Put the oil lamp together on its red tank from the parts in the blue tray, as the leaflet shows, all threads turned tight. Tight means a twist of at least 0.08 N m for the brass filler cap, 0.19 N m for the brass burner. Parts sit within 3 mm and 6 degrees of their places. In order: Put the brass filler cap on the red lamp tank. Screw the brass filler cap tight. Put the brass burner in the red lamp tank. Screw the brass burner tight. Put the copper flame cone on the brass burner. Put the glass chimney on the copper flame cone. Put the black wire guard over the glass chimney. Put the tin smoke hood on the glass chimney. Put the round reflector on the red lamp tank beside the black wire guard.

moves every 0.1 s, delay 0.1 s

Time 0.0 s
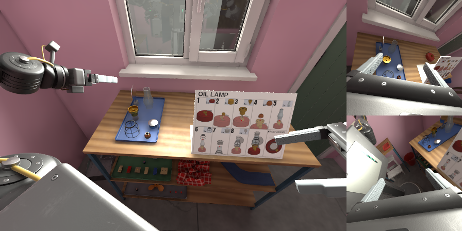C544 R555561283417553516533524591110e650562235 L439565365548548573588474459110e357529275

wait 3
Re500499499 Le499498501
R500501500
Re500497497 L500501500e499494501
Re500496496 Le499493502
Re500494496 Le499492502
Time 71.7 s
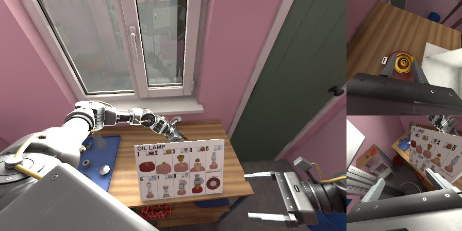C544 R555611282417553516533524591110e646592221 L518671379565574514521500402043e421592346

L469476501500495499500
L463477504500491499500
L455479509500487498500
L450481512500483498518
L446483512501481498500
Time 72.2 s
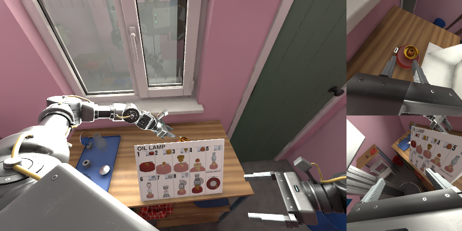C544 R555611282417553516533524591110e646592221 L499659381564573525536500407043e404584342

L444484511501481498500
L443485509501481498500
L443487507501481498500
L442489505502481498500
L442491503502481498500
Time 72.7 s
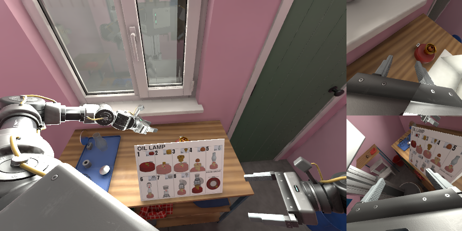C544 R555611282417553516533524591110e646592221 L470651386554570547566500424061e383574330

L440493501502480498500
L440495499502481498500
L440498497502481499500
L440500495502481499500
L440503493503480499500
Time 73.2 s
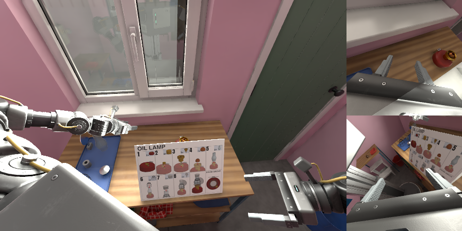C544 R555611282417553516533524591110e646592221 L439649386536567565587500451061e370564317

L441506491503480499500
L441509488502480500500
L441511487502481500500
L444513485503481500500
L446514484503482500500
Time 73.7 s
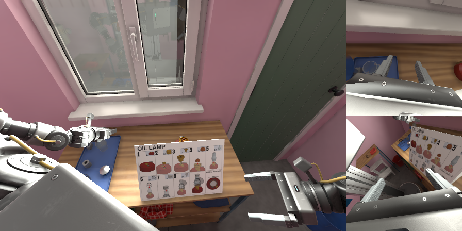C544 R555611282417553516533524591110e646592221 L408653380512564576599500484061e365557310

L454514485502484500500
L464512488502487500500
L476509491501491500500
L486506494501494500500
L494503497
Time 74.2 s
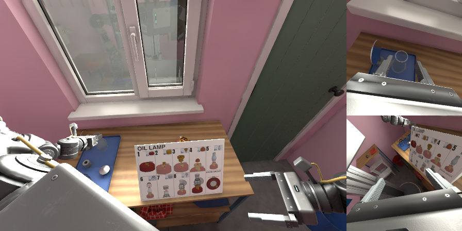C544 R555611282417553516533524591110e646592221 L389659374495562579600499507061e365558309

hold
hold
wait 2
L500503503
L499506506
L499513511
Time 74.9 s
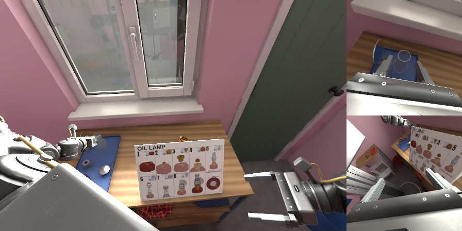C544 R555611282417553516533524591110e646592222 L388660374493561579600500509061e365559310

L498518515
L499521517
L498520517
L499515513
L499509507499500501500
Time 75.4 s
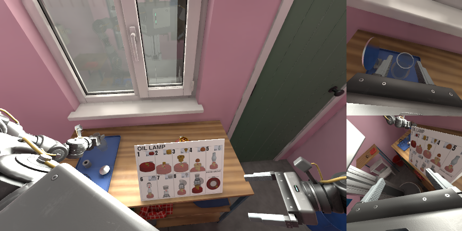C544 R555611282417553516533524591110e646592221 L387670382493561579600500509061e368569313

L500504503
hold
hold
L500499500500500500460
L500500500500500500460
L500500500500500500460
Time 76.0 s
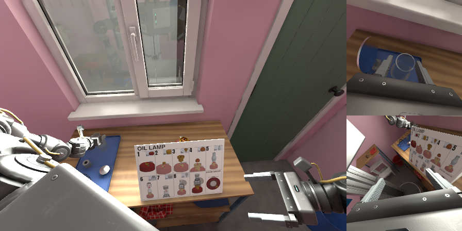C544 R555611282417553516533524591110e646592221 L387671383493562578600500509061e369569314

L500500499500500500460
L500499499500500500460
hold
hold
L500500500
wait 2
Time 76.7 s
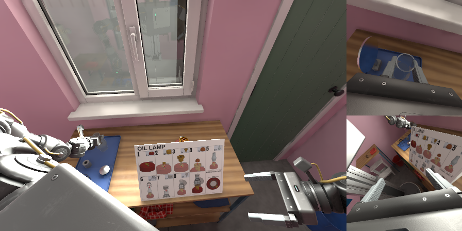C544 R555611282417553516533524591110e646592221 L387671383493562578600500509040e369569314

hold
L500496500
L500491500
L502483500
L505476501500501500500
L513472504500504500500
